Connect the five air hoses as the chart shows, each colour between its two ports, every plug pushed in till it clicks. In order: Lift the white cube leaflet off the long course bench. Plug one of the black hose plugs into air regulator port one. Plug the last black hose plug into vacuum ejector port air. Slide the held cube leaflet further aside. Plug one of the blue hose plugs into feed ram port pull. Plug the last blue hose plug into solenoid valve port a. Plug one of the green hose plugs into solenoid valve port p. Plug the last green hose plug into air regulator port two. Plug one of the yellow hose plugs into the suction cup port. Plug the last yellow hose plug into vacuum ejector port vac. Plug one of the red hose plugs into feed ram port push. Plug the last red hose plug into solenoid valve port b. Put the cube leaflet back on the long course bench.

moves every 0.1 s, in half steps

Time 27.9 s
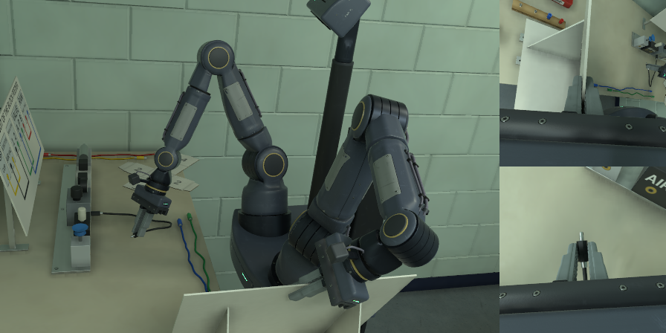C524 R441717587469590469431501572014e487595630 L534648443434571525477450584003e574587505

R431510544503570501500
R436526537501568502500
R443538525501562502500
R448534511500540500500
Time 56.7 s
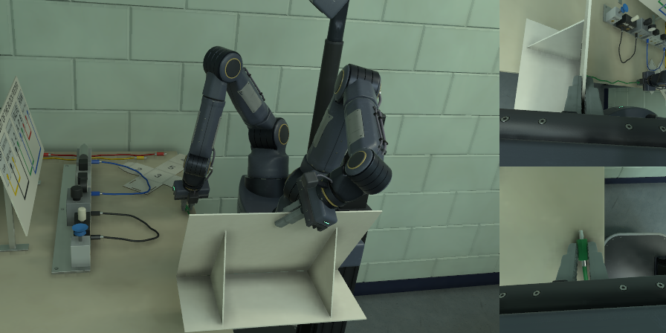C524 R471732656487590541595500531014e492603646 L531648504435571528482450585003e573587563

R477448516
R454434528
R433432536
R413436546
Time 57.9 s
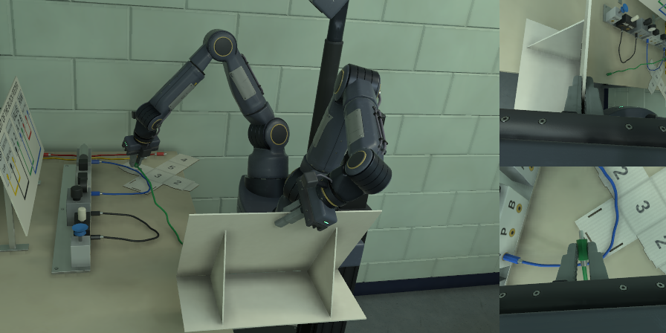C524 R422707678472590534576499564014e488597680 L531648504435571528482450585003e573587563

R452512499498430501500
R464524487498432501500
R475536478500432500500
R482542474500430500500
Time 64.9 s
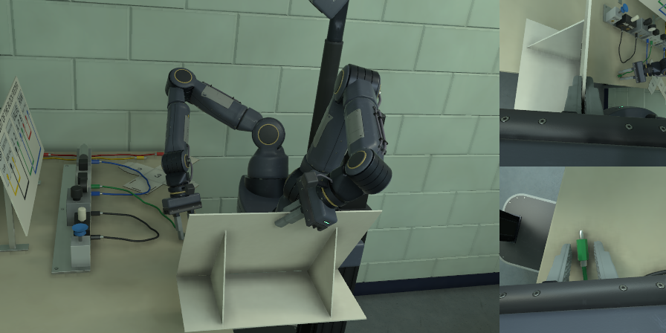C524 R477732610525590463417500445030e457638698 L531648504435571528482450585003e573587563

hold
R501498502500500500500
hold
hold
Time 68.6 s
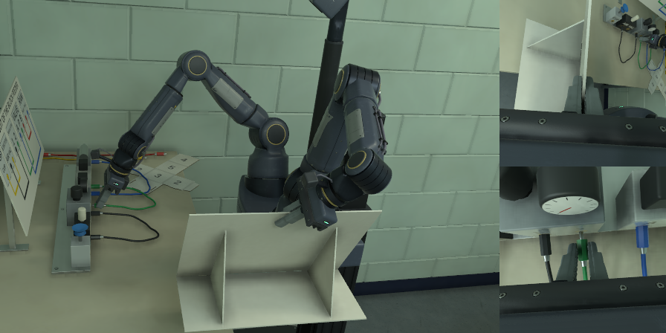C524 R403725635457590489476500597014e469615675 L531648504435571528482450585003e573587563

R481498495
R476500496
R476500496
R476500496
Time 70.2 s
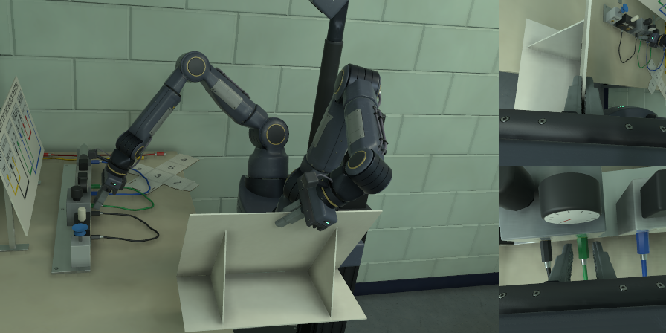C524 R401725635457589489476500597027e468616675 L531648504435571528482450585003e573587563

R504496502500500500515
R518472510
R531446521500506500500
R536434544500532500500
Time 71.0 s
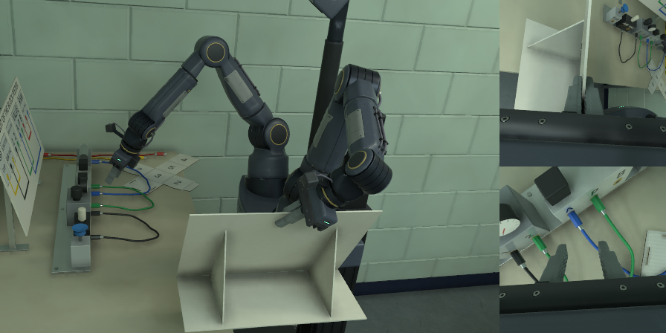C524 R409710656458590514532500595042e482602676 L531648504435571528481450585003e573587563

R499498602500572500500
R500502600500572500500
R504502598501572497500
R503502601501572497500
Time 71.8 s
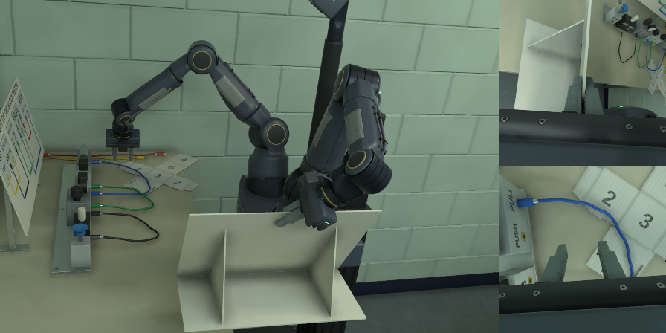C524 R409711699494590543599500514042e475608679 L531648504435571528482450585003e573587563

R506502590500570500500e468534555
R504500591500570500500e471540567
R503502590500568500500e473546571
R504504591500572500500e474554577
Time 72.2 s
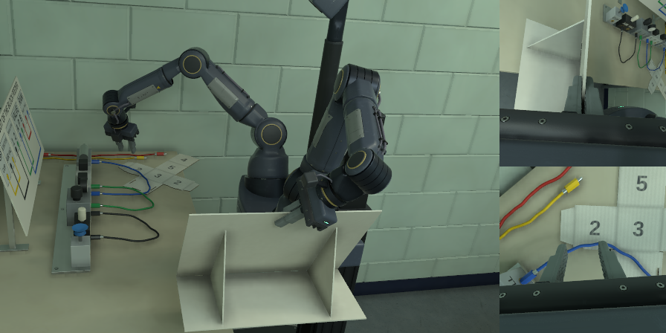C524 R410711718517590539592500461042e468617692 L530648504435571528482450585003e573587563

R503506590500572500500e477562577
R505512588500572500500e479572576
R503518585501570502500e481580573
R501528574501556502500e483580557
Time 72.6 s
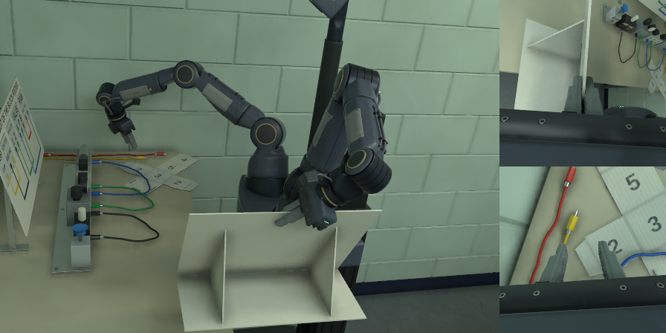C524 R410715737534590526560500420042e463632709 L530648504435571528482450585003e573587563

R503534562500538500500e487576543
R503522536500520500500
R502506511
hold
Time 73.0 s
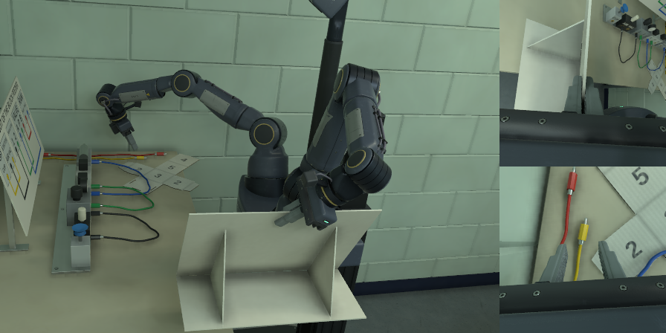C524 R410719743538590521548500412042e461642715 L530648504435571528481450585003e573587563

R502498499
R504502502500502500488
R511518507498508501500
R521536511499514503500
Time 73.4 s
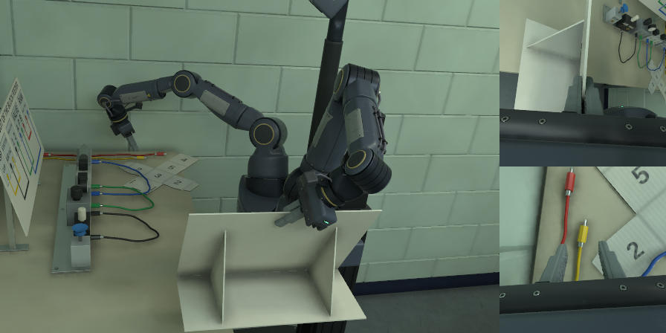C524 R412722744538591519545500411036e462643716 L530648504435571528482450585003e573587563

R526546512501518502500
R525548510500518500500
R519542507
R512532504500504500500
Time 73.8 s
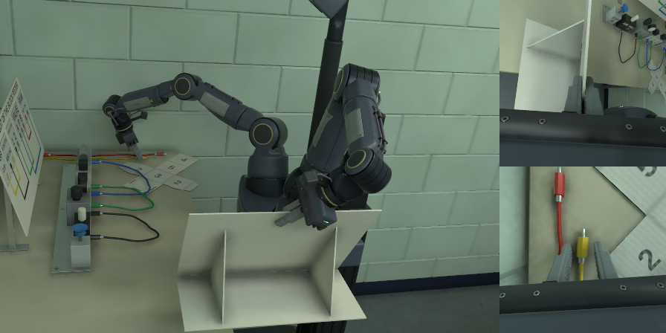C524 R416732746540591515536500407030e462646719 L530648504435571528481450585003e573587563

R508514502
hold
hold
R501498502500500500471
hold
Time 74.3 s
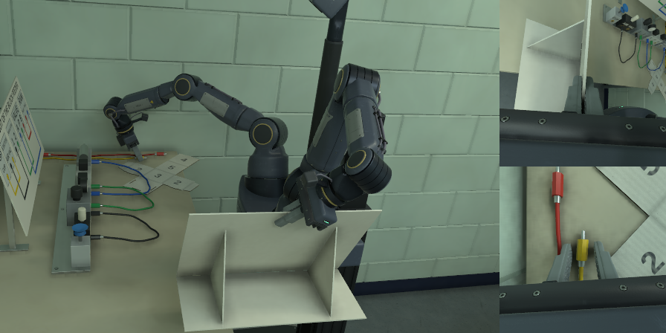C524 R417733747540590515535500406030e462647720 L530648504435571528481450585003e573587563

hold
R502498499
hold
hold
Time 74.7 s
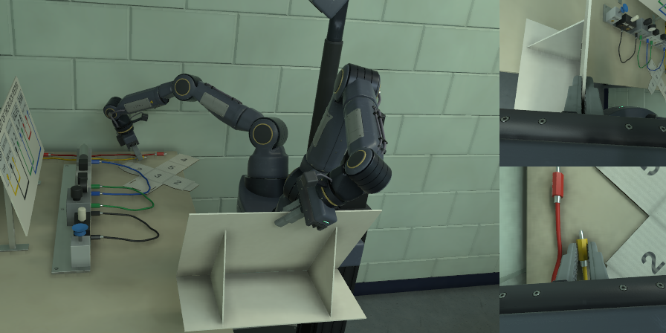C524 R417733747540590515535500406014e462647720 L530648504435571528481450585003e573587563

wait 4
R504498500
hold
hold
hold
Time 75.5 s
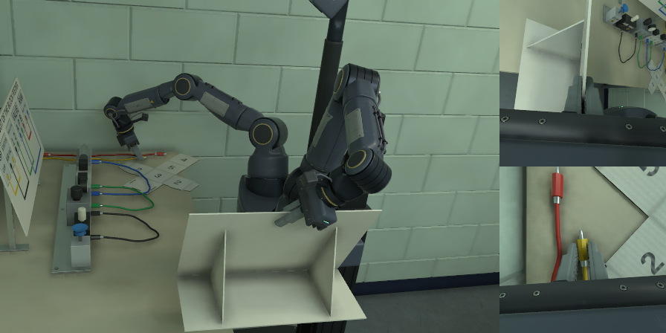C524 R417733746540590515535500406014e462647720 L530648504435571528481450585003e573587563

R512468504500498500500
R524434509501496497500
R537402515504492491500
R546386519507486481500
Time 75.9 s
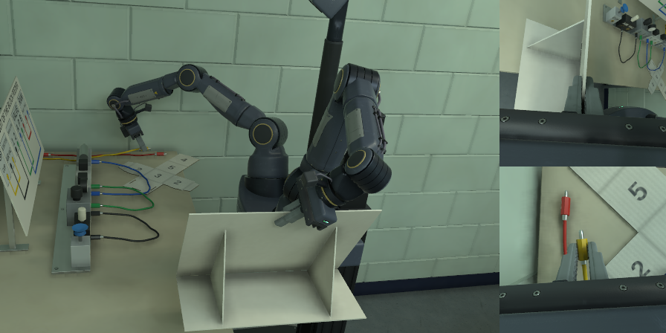C524 R421720748542589518538500408014e466636720 L530648504435571528481450585003e573587563

R552378524512478474500
R554368528516472469500
R543364525519468470500
R527362521518466475500
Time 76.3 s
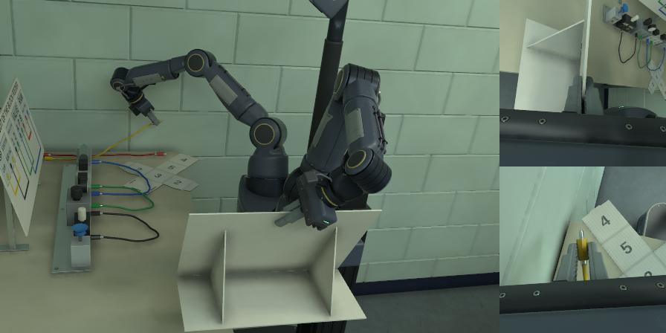C524 R431693754553577536556501417014e473622716 L530648504435571528481450585003e573587563

R506358513513466483500
R488364507508468490500
R470364504507466493500
R458368500506462494500
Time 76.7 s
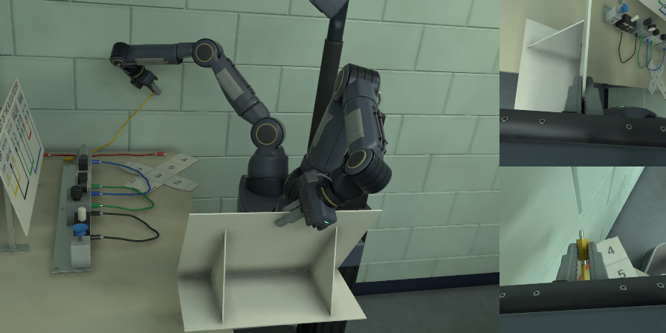C524 R429662756548569555575500434014e478612710 L531648504435571528481450585003e573587563

R450372498507460496500
R445374494505458497500
R441374487505454497500
R440378475504452500500
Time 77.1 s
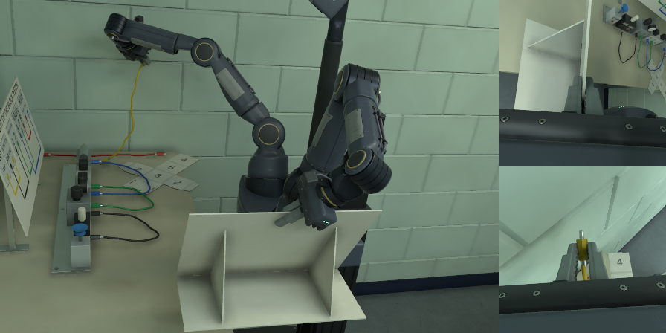C524 R417635754530566569592500461014e476611703 L530648504435571528481450585003e573587563

R445392449503448501500
R452408421501440502500
R468444405494436501500
R479476393486430499500
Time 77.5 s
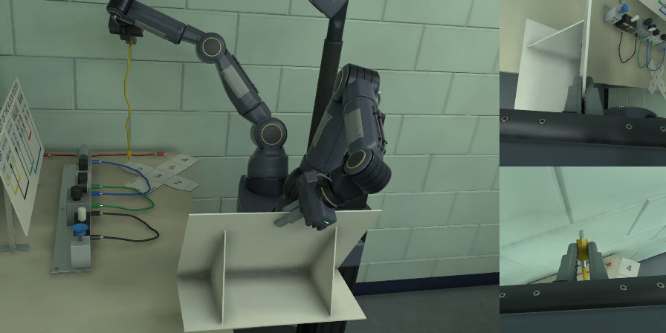C524 R407616738497566575600500504014e483603697 L530648504435571528481450585003e573587563

R490502399479430496500
R498514401477430493500
R504522406478432490500
R505526408477432486500
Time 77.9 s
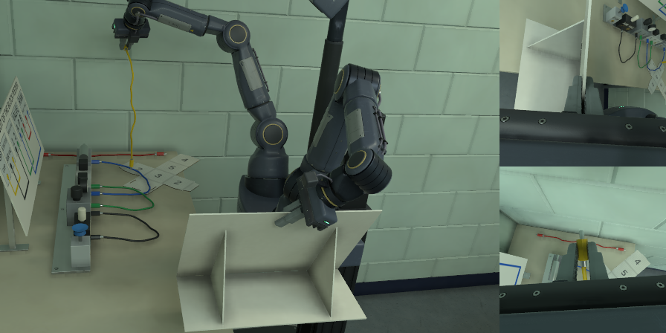C524 R406618716466577554584499554014e499594702 L531648504435571528481450585003e573587563

R507528404478430483500
R510530400481432481500
R513536387486434481500
R513542380490440483500
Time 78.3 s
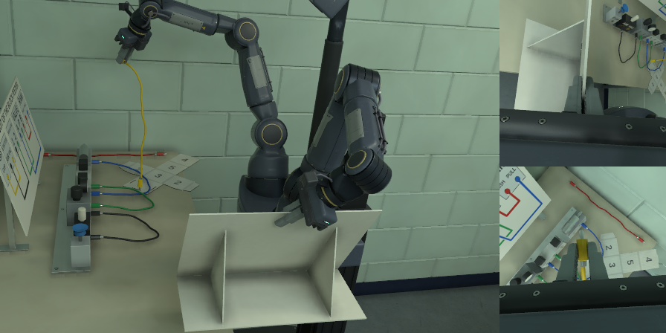C524 R408625693457587523547499588014e504592705 L531648504435571528482450585003e573587563

R513548375495452491500
R513552372497464499500
R511554376499472505500
R509556377501474509500
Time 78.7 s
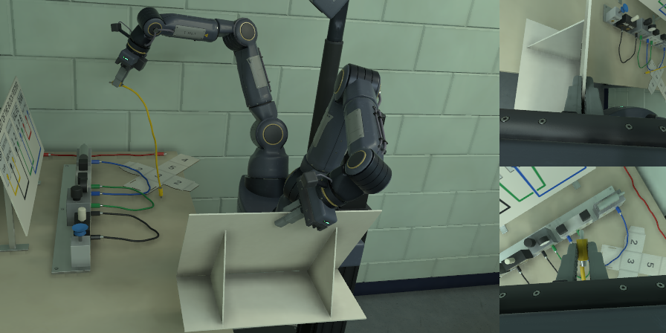C524 R410636665454589509518500598014e502593703 L531648504435571528481450585003e573587563

R507560381500476512500e482500471
R507564381499478514500
R507560385500480516500
R507562381499480517500
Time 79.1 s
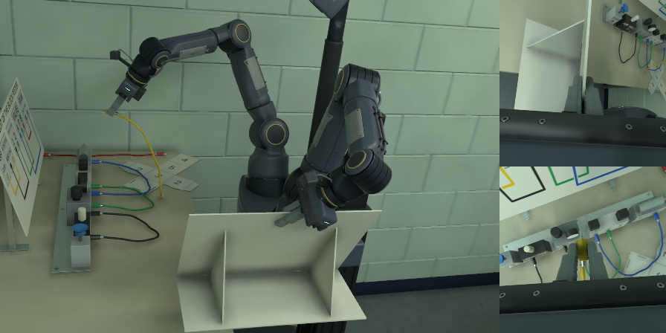C524 R411650638445583501501499600014e497593695 L531648504435571528481450585003e573587563

R506560384499484517500
R506562384499484517500
R506562384497486518500
R506562384496488516500
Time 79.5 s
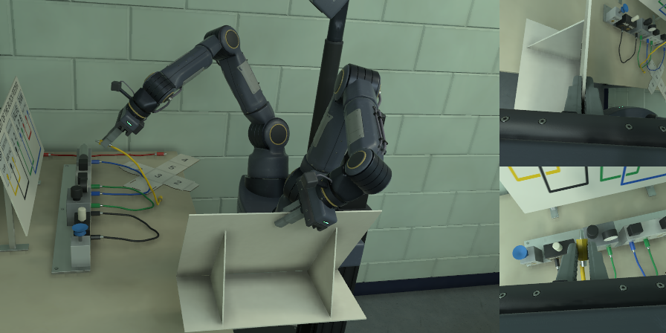C524 R412664612435576493489500599014e488597681 L530648504435571528481450585003e573587563

R509564384497488514500
R509566389498490513500
R516574392497492511500
R523582399497494507500
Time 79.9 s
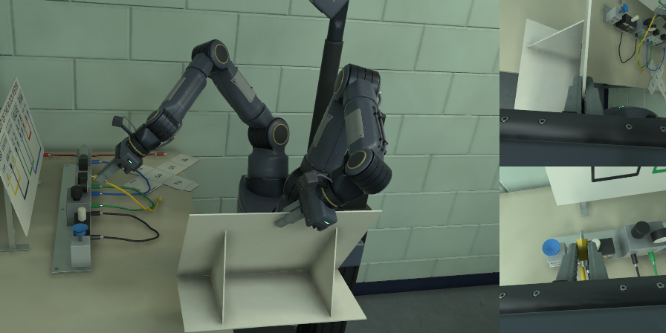C524 R415680586429569486481500598014e481605660 L531648504435571528481450585003e573587563

R536592424500494496500
R553608444502494485500
R566614478506496471500
R571620501510496459500
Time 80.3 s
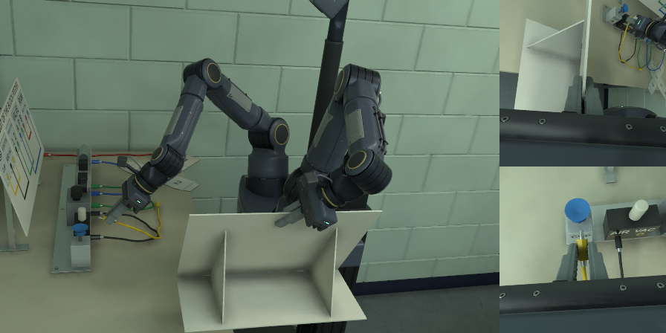C524 R426703573438577486477500597014e477616647 L531648504435571528481450585003e574587563

R547612509509498462500
R521602504506498468500
R489568497503498482500
R468528494501500495500
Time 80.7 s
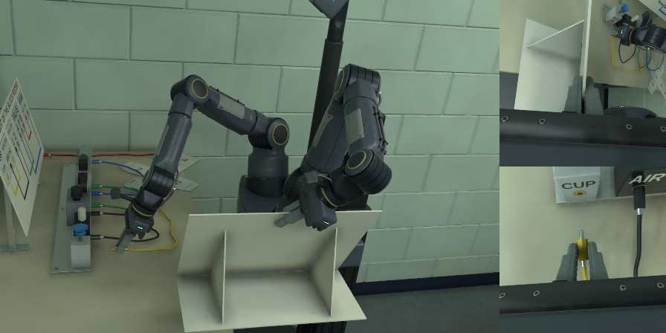C524 R431724574458590489475500597014e469628644 L530648504435571528481450585003e573587563

R475508497
hold
hold
hold
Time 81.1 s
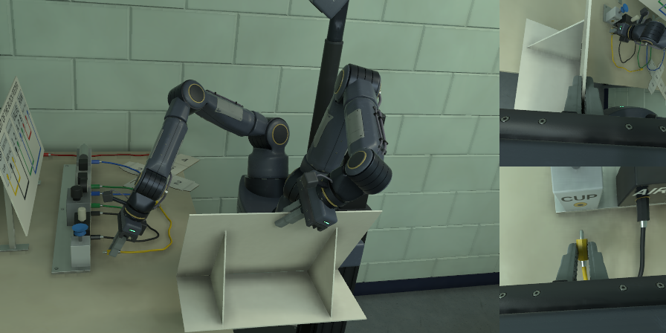C524 R428726573458590490475500597014e468631644 L531648504435571528482450585003e573587563

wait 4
R500498504
hold
hold
hold
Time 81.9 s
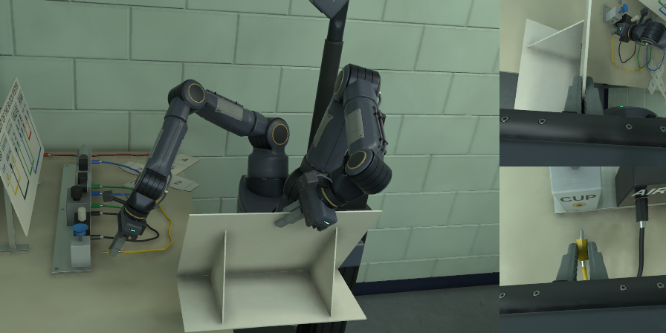C524 R427726573458590490475500597014e468631644 L531648504435571528482450585003e573587563

R487498498
R472498496499500498500
R469500495
R472498496
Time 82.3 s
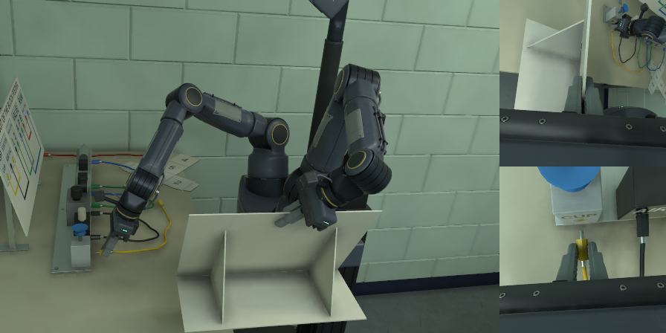C524 R422726572459591490475500597014e466634644 L530648504435571528481450585003e573587563

R479498496
R482496497
R485496498
R482496497
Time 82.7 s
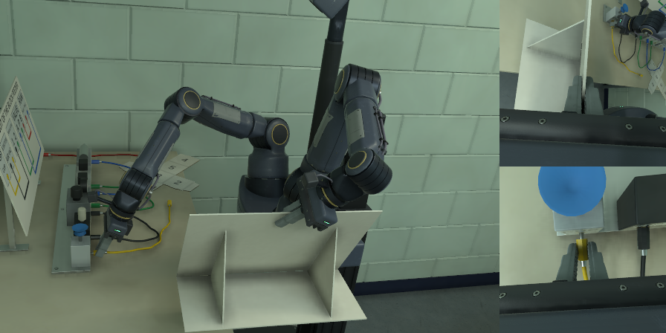C524 R418726571460591490475500597014e465637643 L531648504435571528482450585003e573587563

R476496496
R475498497498500504500
R476498496
R483498499
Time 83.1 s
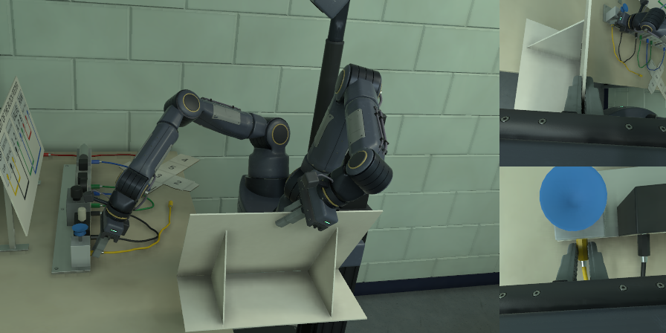C524 R417726570460591490476500597014e465639643 L531648504435571528482450585003e573587563

R496496500
R505496504
R508496505
hold
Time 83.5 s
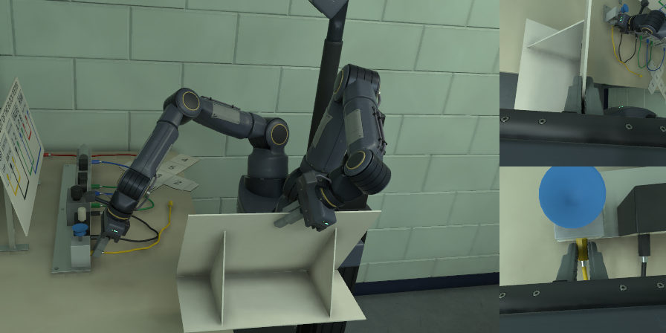C524 R417726570458590489475500597014e465638643 L530648503435571528481450585003e573587563

hold
R507496503500500500512
hold
hold
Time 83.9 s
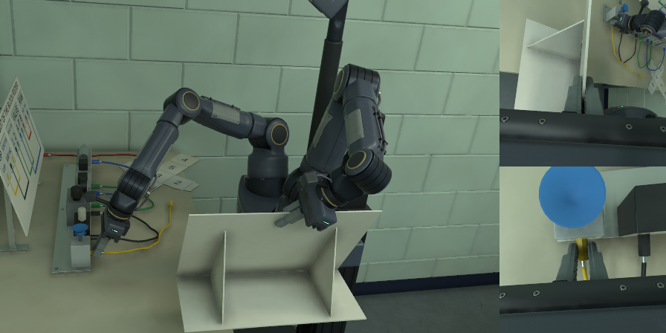C524 R417726570458590489475500597016e465637643 L530648504435571528481450585003e574587563

hold
R502496503
hold
R504496502500500500508
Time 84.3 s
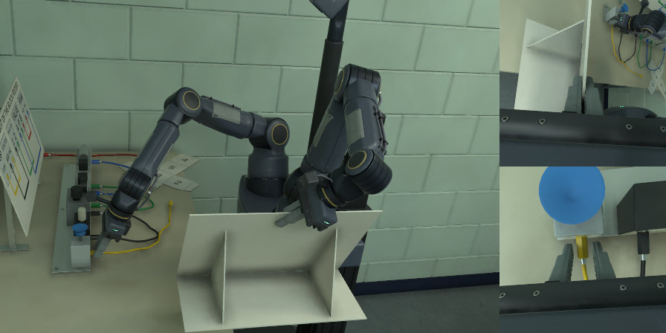C524 R417726571458590489475500597032e465637643 L531648504435571528481450585003e574587563

R520472509500502500500
R536444520500508500500
R551432546500528500500
R559440574500552500500
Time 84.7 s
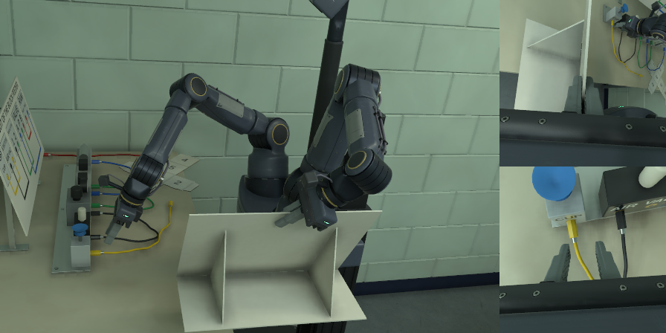C524 R426714578457590495490501600034e469627647 L531648504435571528482450585003e574587563

R556460599500566500500
R551482614502572499500
R547494623502572499500
R548500625502574499500
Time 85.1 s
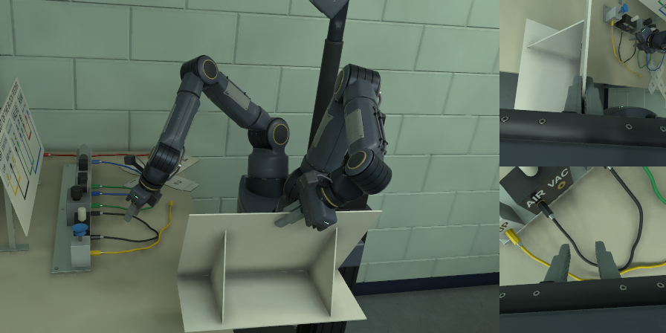C524 R437710602461590518542501591034e475614653 L530648504435571528482450585003e573587563

R549502627502574499500
R550502624502572499500
R550504624502574499500
R551506621502574499500
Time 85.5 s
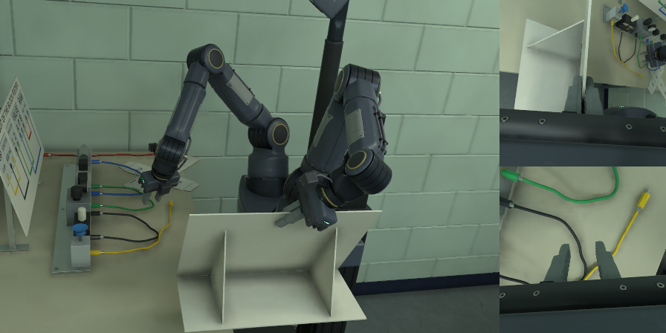C524 R447711628476590536583500556034e479607662 L531648504435571528482450585003e573587563

R550512620502572499500
R550520617502570499500
R542530596502556499500
R531534570500536500500
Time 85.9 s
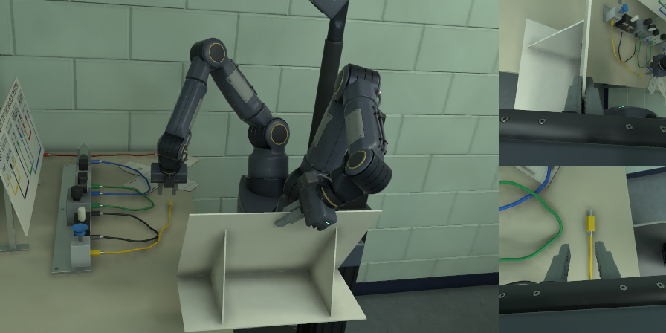C524 R456717650494590543599500514034e480604671 L531648504435571528482450585003e573587563

R517522539500518500500
hold
hold
R503500501
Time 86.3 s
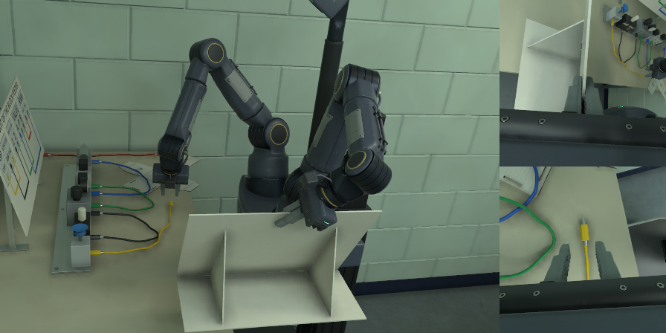C524 R457718653496590544600500509034e479604672 L530648504435571528481450585003e573587563

R502504503500500500497
R502518515
R502534527
R502546529
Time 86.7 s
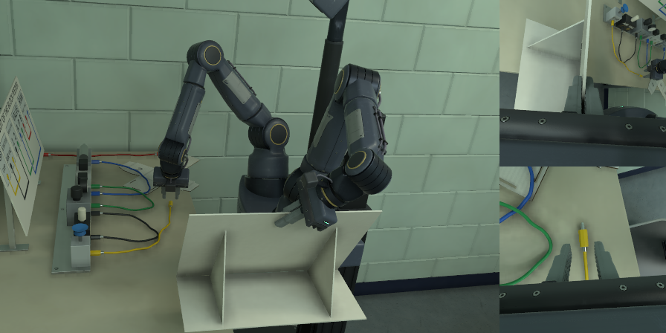C524 R458724657496590544600500509031e478606672 L531648504435571528482450585003e573587563

R502550527
R504542521
R502528515500502500500
R500514507
